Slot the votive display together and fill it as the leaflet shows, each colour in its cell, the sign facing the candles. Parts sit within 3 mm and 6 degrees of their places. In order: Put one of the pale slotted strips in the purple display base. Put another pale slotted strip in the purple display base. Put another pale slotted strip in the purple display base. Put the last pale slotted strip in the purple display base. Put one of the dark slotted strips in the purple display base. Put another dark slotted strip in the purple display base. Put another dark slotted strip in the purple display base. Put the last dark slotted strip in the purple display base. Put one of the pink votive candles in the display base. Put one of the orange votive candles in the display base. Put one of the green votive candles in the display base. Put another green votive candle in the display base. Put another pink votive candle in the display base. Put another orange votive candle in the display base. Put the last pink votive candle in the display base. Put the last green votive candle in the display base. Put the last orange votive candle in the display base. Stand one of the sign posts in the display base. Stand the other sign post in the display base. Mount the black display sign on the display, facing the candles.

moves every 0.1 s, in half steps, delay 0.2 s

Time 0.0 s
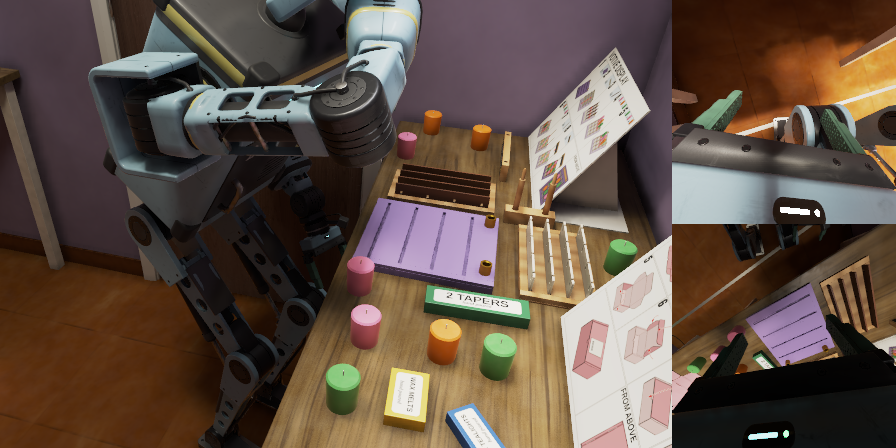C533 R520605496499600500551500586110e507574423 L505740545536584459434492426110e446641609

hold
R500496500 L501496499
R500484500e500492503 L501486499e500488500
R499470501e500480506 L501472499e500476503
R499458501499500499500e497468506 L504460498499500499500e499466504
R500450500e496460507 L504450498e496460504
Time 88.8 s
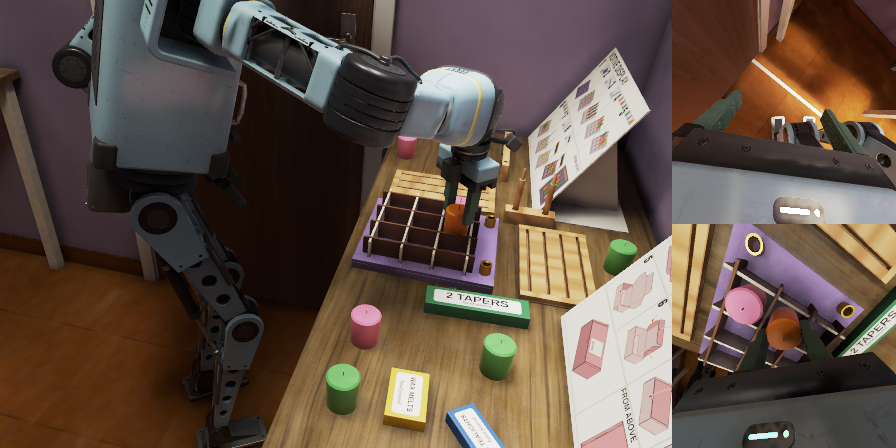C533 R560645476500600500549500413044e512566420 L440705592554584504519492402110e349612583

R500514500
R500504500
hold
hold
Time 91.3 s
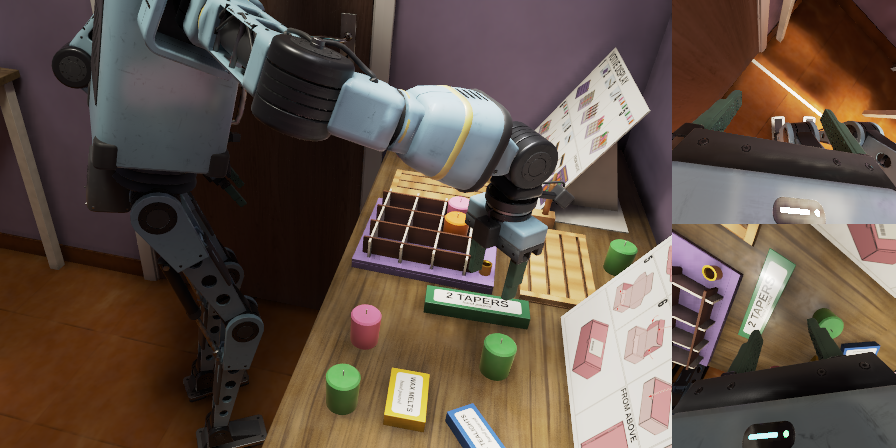C533 R563639417500600501549501413063e491557404 L440705592555584504519492402110e349612583

R502518448
R502520474
R501510490
hold
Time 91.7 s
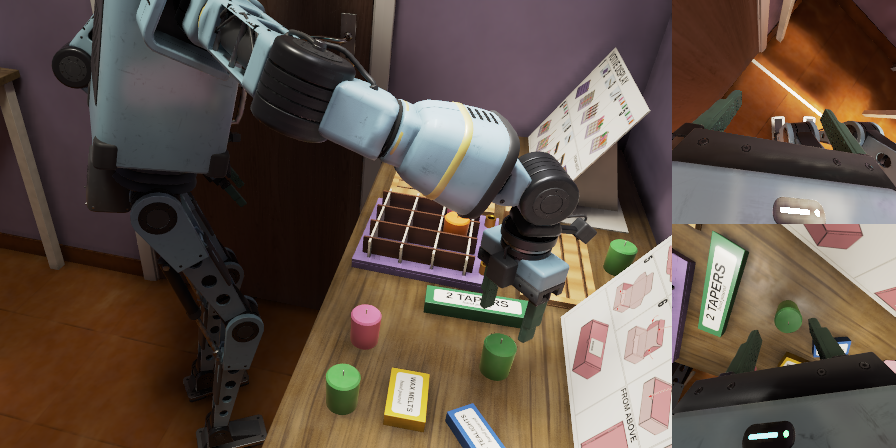C533 R564641400500600501550501413066e492557404 L440705592555584504519492402110e349612583

R500500500499500499500
hold
hold
hold
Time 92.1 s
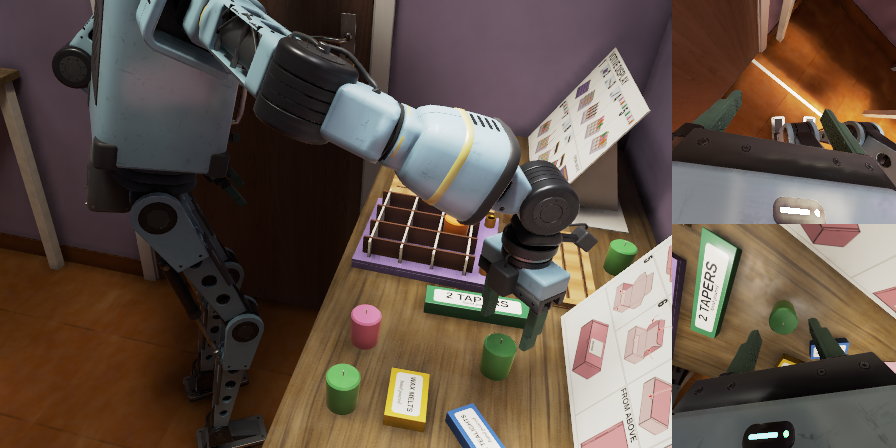C533 R564642399500600500550500413066e492558404 L440705592555584504519492402110e349612583

R497514500
R496528502
R496538502
R499540501
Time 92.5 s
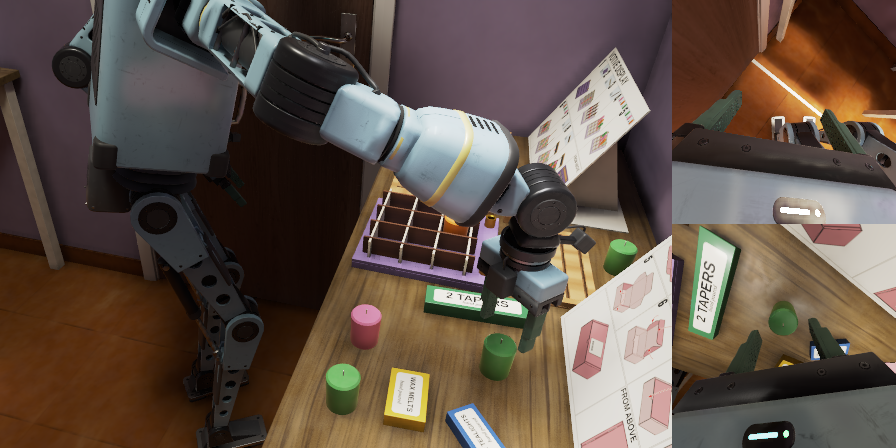C533 R564644399500600500550500413066e493558404 L440705592555584504519492402110e349612583

R500536500
R500526500
R500514500
hold
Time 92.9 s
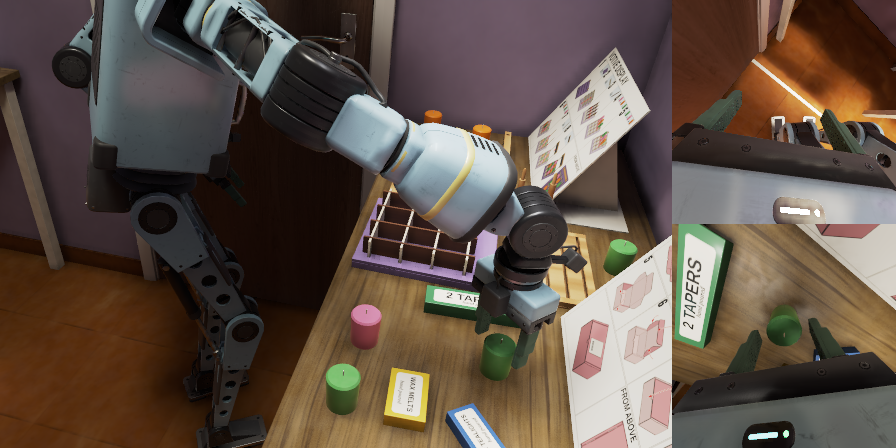C533 R563652399500600500550500413066e495560406 L440705592554584504519492402110e349612583

hold
R500500500500500500460
R500500500500500500460
R500500500500500500460
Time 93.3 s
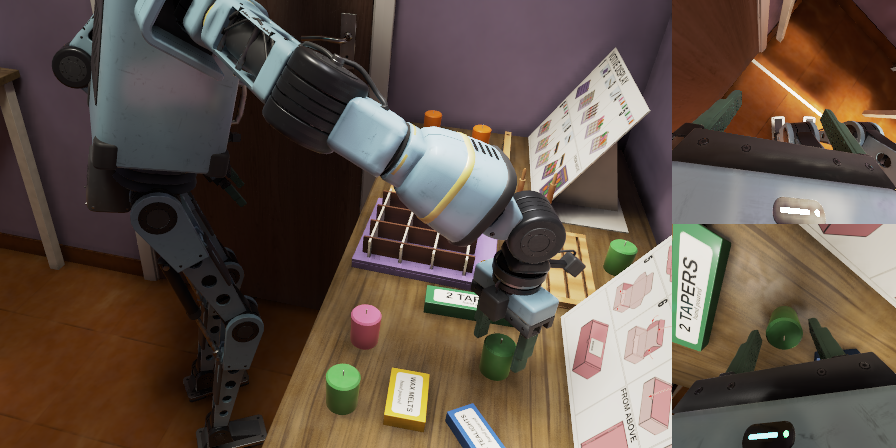C533 R563653399500600500550500413066e495561406 L440705592555584504519492402110e349612583

R500500500500500500460
R500500500500500500490
R500500500500500500490
R500496500500500500490
R500480500
R500460503
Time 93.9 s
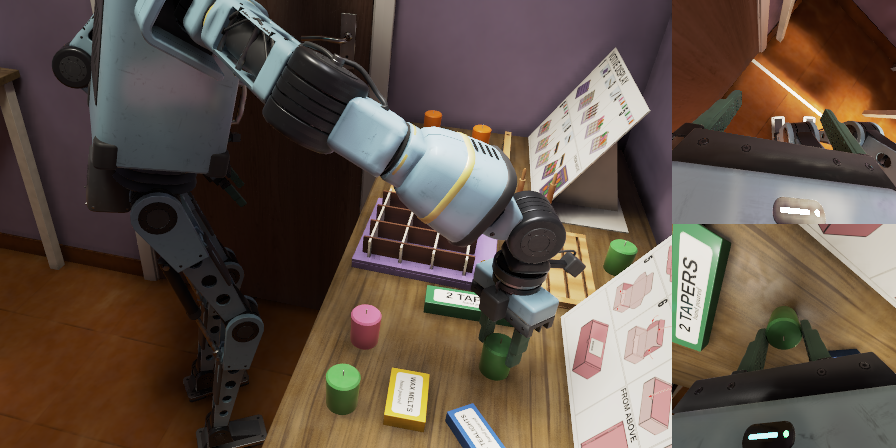C533 R563653399500600500550500413045e495561406 L440705592554584504519492402110e349612583

R498438517
R494428536
R491444565
R491466592
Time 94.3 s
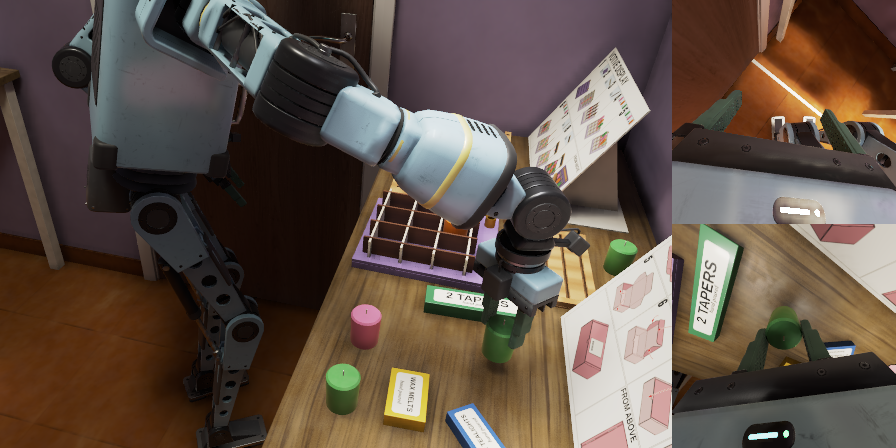C533 R563641403500600500550500413045e491557404 L440705592555584504519492402110e349612583

R490478605
R490480605
R488482607501502501500
R488482607
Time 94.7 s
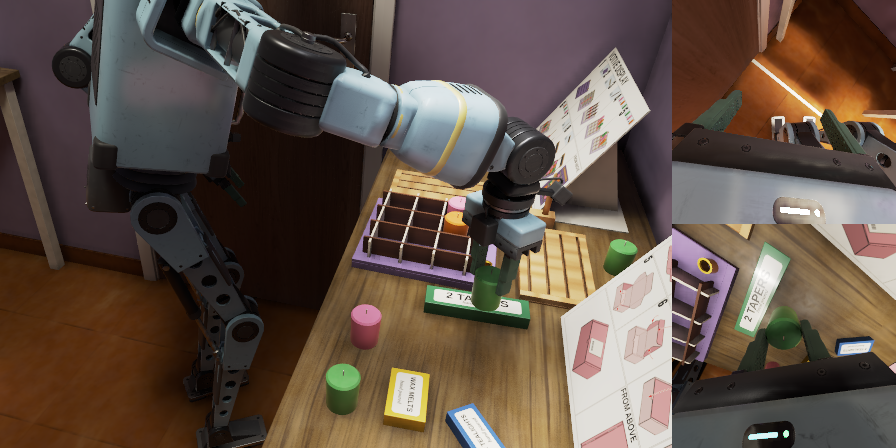C533 R561636421500600500550499413045e489555403 L440705592554584504519492402110e349612583

R490480605
R490478605
R490480599e535506518
R491484592
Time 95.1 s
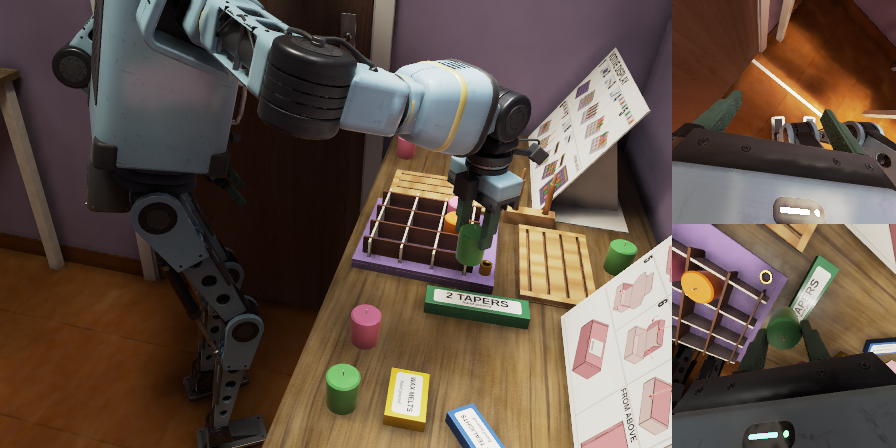C533 R558631446500600500549500413045e494557405 L440705592554584504519492402110e349612583

R494496571
R493512543
R496512516
hold
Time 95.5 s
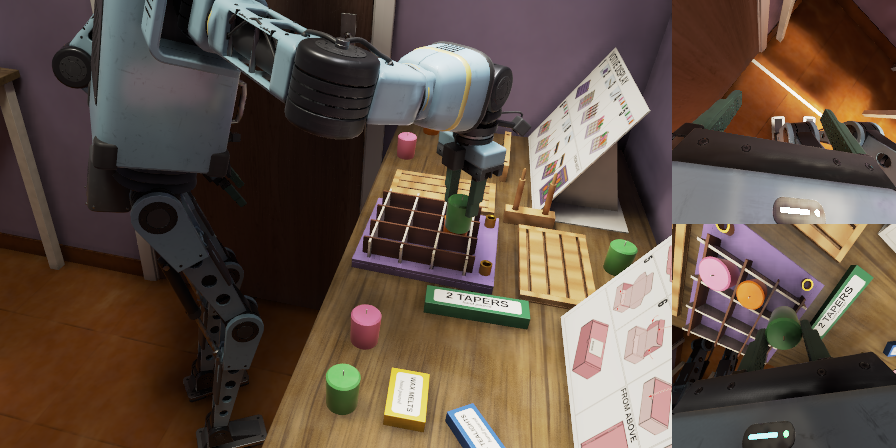C533 R557630461500600500549500413045e500558409 L440705592554584504519492402110e349612583

hold
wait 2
R503508500
R504516498
R503518500
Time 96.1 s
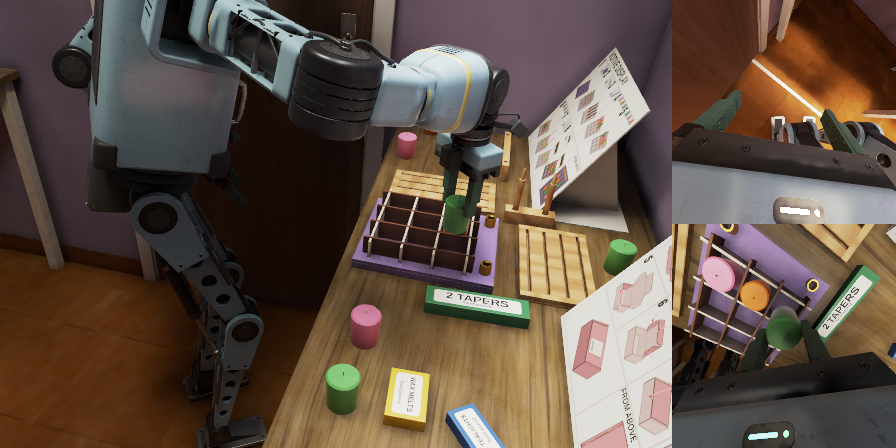C533 R556631462500600500549500413045e501559410 L440705592555584504519492402110e349612583

R500518500
R500526500
R500532500
R500534500
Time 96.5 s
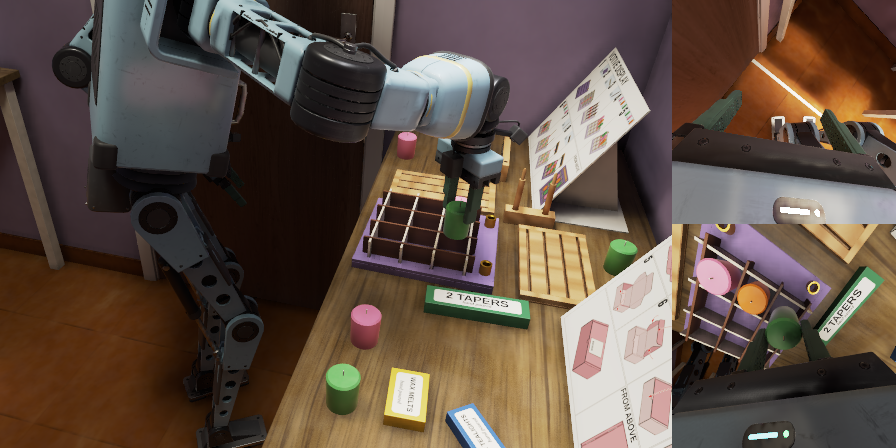C533 R557634462500600500549500413045e502560410 L440705592554584504519492402110e349612583

R500534500
R500532500
R500530500
R500528500
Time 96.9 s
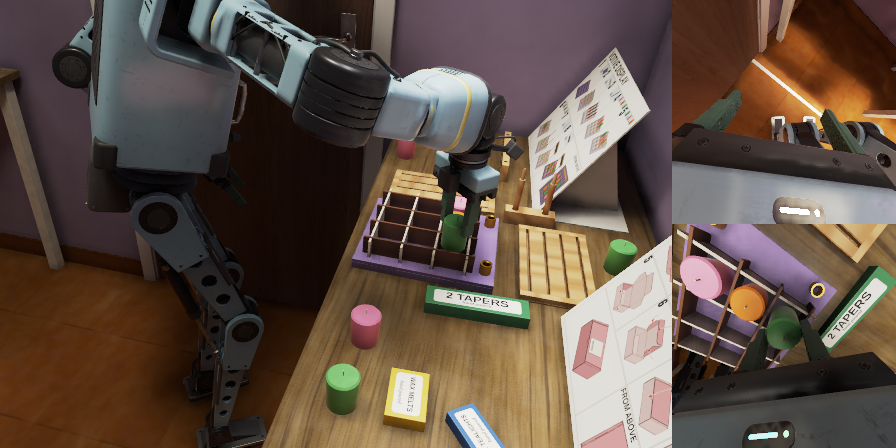C533 R557642462500600500549500413045e503562411 L440705592554584504519492402110e349612583

R500524500
R500514500
hold
hold
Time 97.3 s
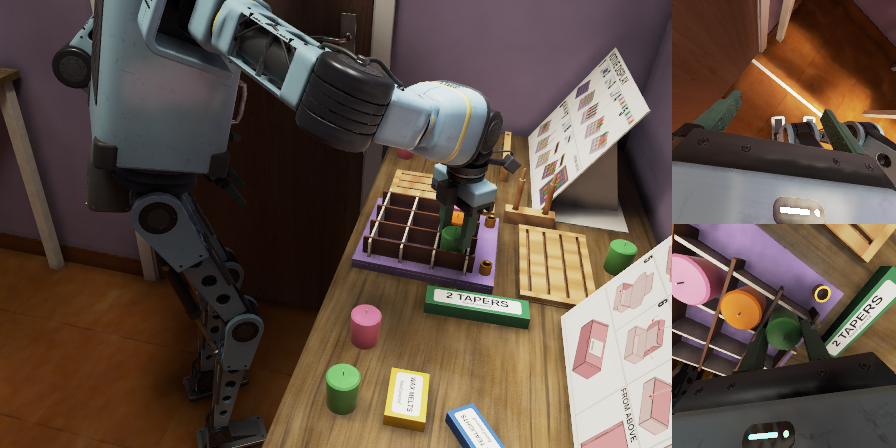C533 R557648462500600500549500413046e504564412 L440705592554584504519492402110e349612583

R500502500500500500512
hold
hold
hold
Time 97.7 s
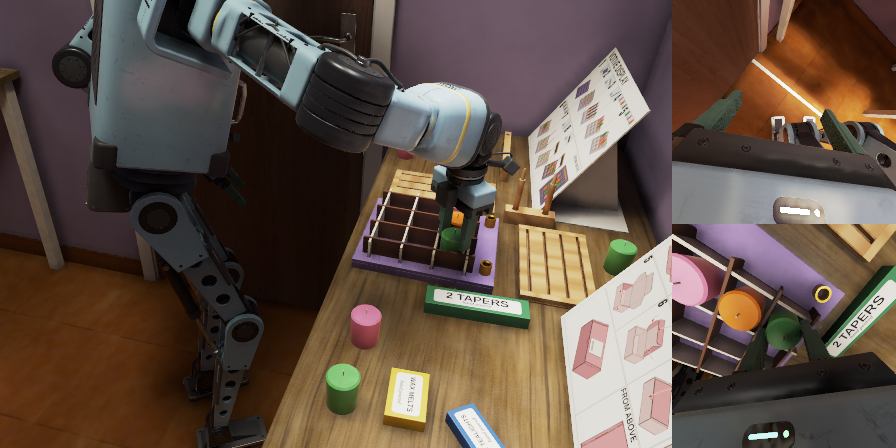C533 R557648462500600500549500413045e504564412 L440705592555584504519492402110e349612583

R500488500
R500468500
R492452488
R478448468
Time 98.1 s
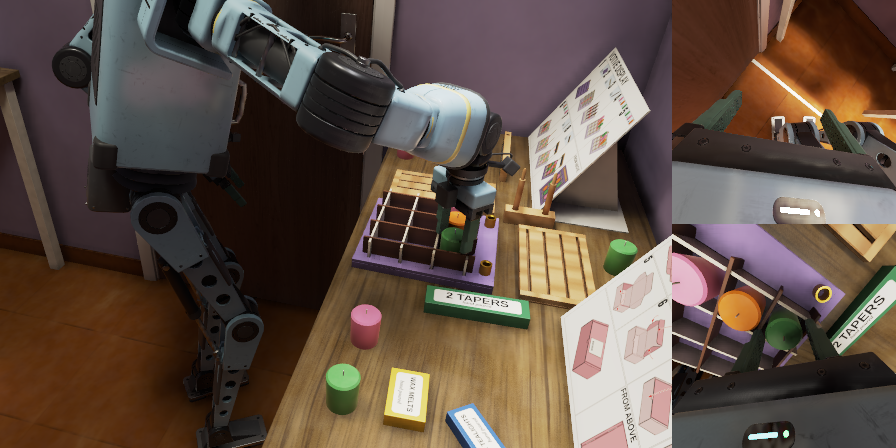C533 R557648462500600500549500413057e504564412 L440705592554584504519492402110e349612583

R462460443500500500503
R450480421
R441498407
R437504403
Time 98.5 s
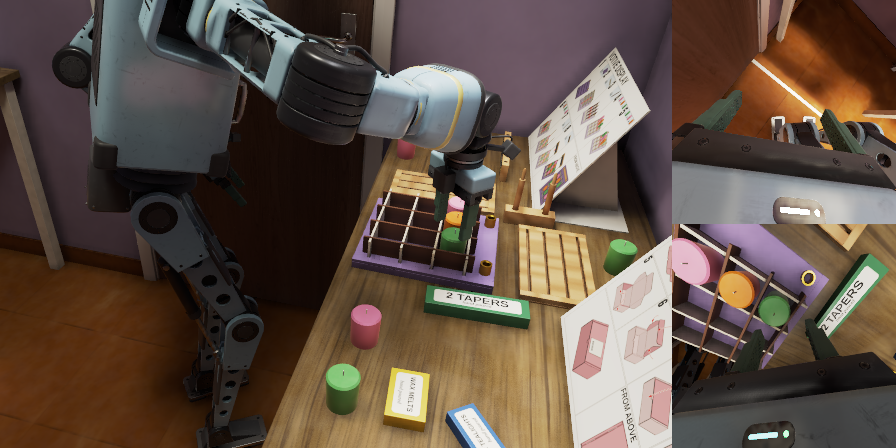C533 R553638455500600500549500413059e496559407 L440705592555584504519492402110e349612583

R437504406e415470471
R438502405e416468476
R440502406e420468483
R438504405500500500503e423468489
